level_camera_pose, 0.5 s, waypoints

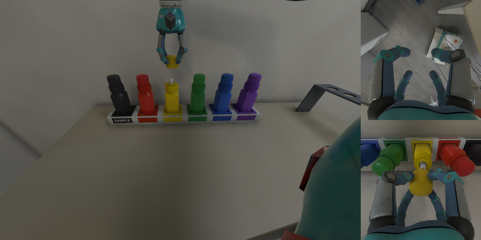R -27 87 444, -1 99 11, -73 -8 68, 37, tips 0 -24 122, 25 0 122, 0 26 122, -25 0 122. L -471 87 -197, 2 100 -2, -13 2 99, 54, tips 0 34 123, 34 0 123, 0 -33 123, -34 0 123. Base. Head -38 38. Camera 336, 0 62 79, 100 0 0
R493522361499599511427492568037t500500500i500500500m500500500r500500500 L382522201502600498487502599054t500500500i500500500m500500500r500500500 B500500500 E500500

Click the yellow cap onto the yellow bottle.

R492532361498599511427491568022t500525486i465500477m500464477r535500477 L383522201t500501500
